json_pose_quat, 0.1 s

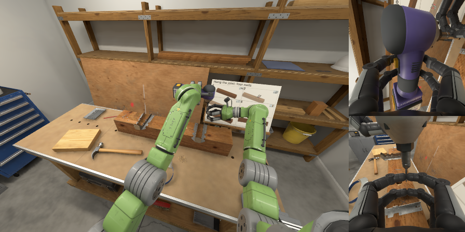R 695 -233 274, 48 81 -33, 86 -51 0, 0, tips 18 -8 131, 18 7 131, -18 6 130, -18 -6 131. L 727 -165 398, 87 -35 -36, -37 5 -93, 44, tips 19 38 146, 18 -22 145, -18 -24 145, -18 32 146. Base. Camera 124 -8 710, 78 -4 -62, -5 -100 0
{"right": {"position": [0.695, -0.233, 0.274], "rotation": [0.285, -0.707, -0.404, -0.505], "gripper": 0.000, "thumb": [0.018, -0.008, 0.131], "index": [0.018, 0.007, 0.131], "middle": [-0.018, 0.006, 0.130], "ring": [-0.018, -0.006, 0.131]}, "left": {"position": [0.727, -0.165, 0.398], "rotation": [0.294, -0.492, 0.661, -0.484], "gripper": 0.044, "thumb": [0.019, 0.038, 0.146], "index": [0.018, -0.022, 0.145], "middle": [-0.018, -0.024, 0.145], "ring": [-0.018, 0.032, 0.146]}, "base": [0.000, 0.000, 0.000]}

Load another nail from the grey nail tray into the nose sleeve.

{"right": {"position": [0.694, -0.233, 0.277], "thumb": [0.018, -0.006, 0.130], "index": [0.018, 0.005, 0.130], "middle": [-0.018, 0.004, 0.129], "ring": [-0.018, -0.004, 0.129]}, "left": {"position": [0.725, -0.165, 0.402], "gripper": 0.030, "thumb": [0.019, 0.007, 0.137], "index": [0.020, 0.009, 0.131], "middle": [-0.016, 0.011, 0.128], "ring": [-0.016, -0.013, 0.126]}}
